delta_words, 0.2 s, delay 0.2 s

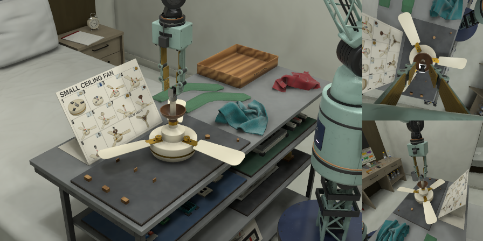R -30 782 1566, 0 100 0, 83 0 -56, 48. Base. Camera 1885, 0 51 86, 100 0 0

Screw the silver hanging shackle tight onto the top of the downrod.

R up 66 tipaway 0 B500500500
